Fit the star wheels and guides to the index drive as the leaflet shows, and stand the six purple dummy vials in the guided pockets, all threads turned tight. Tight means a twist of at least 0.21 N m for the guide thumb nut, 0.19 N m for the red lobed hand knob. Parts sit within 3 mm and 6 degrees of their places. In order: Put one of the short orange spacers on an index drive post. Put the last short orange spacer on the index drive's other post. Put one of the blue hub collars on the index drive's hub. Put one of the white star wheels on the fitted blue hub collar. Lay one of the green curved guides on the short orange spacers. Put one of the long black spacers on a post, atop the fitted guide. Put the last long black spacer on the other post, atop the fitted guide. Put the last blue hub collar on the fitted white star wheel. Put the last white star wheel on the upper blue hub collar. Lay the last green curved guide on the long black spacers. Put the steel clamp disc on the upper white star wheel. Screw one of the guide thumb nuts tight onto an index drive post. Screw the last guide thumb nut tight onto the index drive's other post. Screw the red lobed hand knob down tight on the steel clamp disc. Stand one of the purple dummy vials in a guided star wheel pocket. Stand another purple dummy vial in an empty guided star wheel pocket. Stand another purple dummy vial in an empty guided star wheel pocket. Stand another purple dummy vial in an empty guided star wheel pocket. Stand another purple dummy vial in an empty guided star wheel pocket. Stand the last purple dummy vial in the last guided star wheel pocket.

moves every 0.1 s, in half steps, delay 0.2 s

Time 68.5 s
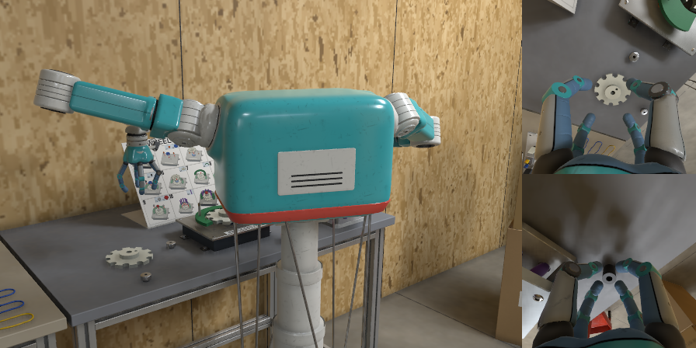C516 R577662735500600500583500555024t500481623i519500623m500518624r481500623e627590687 L410620642500600500594500534066t500540623i539500623m500461623r460500623e378544581

Rt500503499i495500498m500495498r505500498
Rt500511494i484500492m500483491r517500491
Rt500518489i476500484m500474482r525500483
Rt500516491i478500487m500477485r522500486
R500484500t500511495i485500492m500484491r515500492
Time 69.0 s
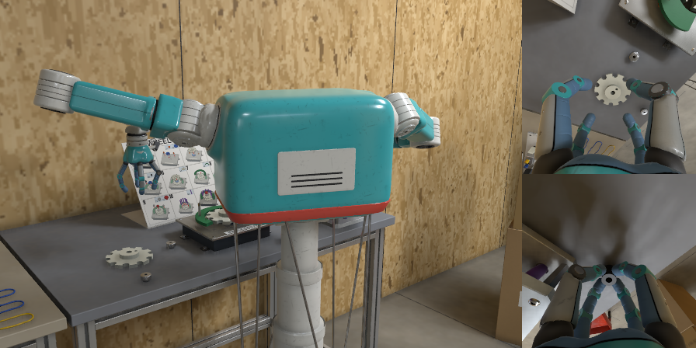C516 R577662735500600500583500555014t500486622i514500622m500513622r486500622e627590687 L410620642500600500594500534066t500540623i539500623m500461623r460500623e378544581

R498466499t500511494i484500491m500483490r516500491
R495442496
R486428492500496500500i485500491
R460432480500488500500i485500492m500484491
R433446466500480500500
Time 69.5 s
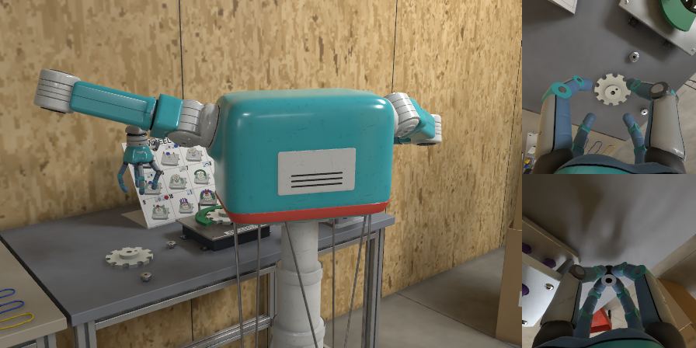C516 R575652735500600500583500556013t500486622i513500621m500513622r487500622e629585687 L410620642500600500594500534066t500540623i539500623m500461623r460500623e378544581

R417460457500476500500r515500492e466490522
R411472455500474500500e460494522
R410476453499474502500
R410478453499474502500
R410478453500474500500
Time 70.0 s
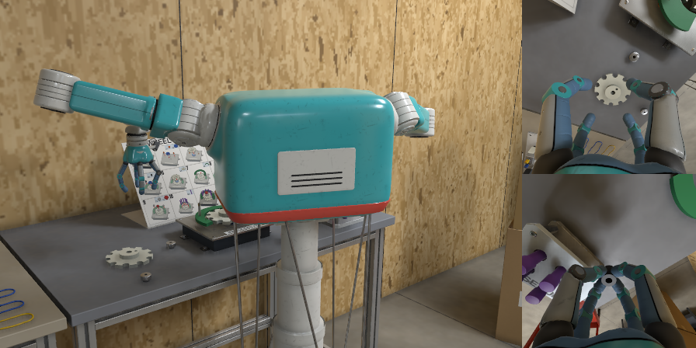C516 R554642724500600500569500573013t500486622i513500622m500513622r487500622e620583693 L410620642500600500594500534066t500540623i539500623m500461623r460500623e378544581

R410478453500474500500
R410476453500474500500
R410476453500472500500
R411476455499472502500
R410476453499474502500e419488511
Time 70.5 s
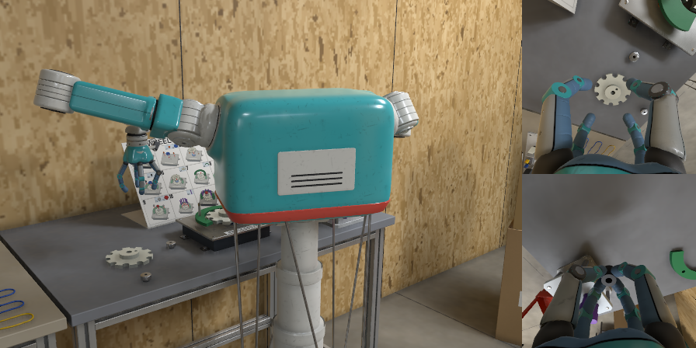C516 R531637712500600500550500586013t500486622i513500622m500513622r487500622e601583698 L410620642500600500594500534066t500540623i539500623m500461623r460500623e378544581

R411476452500474500500
R410476453500474500500t500511494i486500492m500485492r514500492
R410478453500474500500
R410478453502474501500
R411476452500474503500
